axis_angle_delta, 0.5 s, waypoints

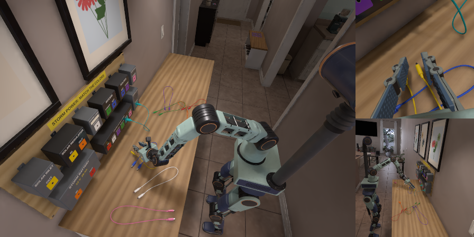R 678 43 67, 69 -49 -53, -57 -82 1, 30. Base. Camera 335 625 992, 13 -69 -71, -97 -25 7

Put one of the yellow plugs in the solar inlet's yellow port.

position: 0.2 -0.5 -0.5; rotation: 0.01 0.00 1.00 7.4; gripper: 3.1
base: 0.0 0.0 0.0
